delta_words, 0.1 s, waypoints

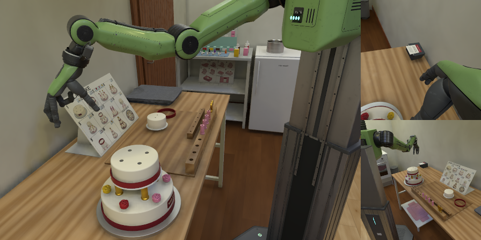R -292 302 666, 23 97 8, -92 24 -30, 94, tips 15 -8 124, 24 102 126, 7 101 125, -10 40 66. Base. Camera 676, -1 44 90, 100 3 0

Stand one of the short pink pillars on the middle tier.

R down 10 away 1 tipaway 0 close 1t500500500i500500500m500500500r500500500 B500500500
